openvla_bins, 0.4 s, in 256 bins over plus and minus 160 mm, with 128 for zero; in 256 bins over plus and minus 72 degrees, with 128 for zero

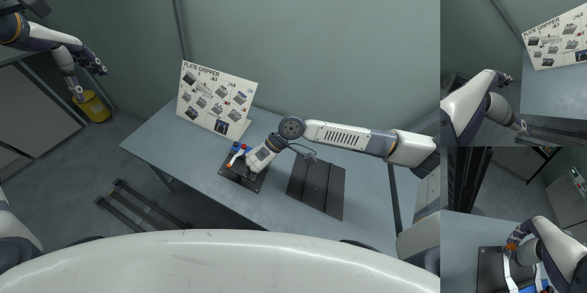R 131 107 559, 0 57 82, -85 43 -30, 9, tips 15 34 124, 24 58 125, 6 58 125, -10 42 56, -22 41 51. L -331 -165 380, 0 58 82, -1 82 -58, 96, tips 15 12 123, 21 -106 124, 4 -106 125, -13 -107 122, -28 -104 102. Camera 628, 0 -58 -82

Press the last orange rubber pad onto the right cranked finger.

128 133 134 128 128 128 0 128 128 128 128 128 128 128 128 128 128 128 128 128 128 128 128 128 128 128 128 128 255 128 128 128 128 128 128 128 128 128 128 128 128 128 128 128
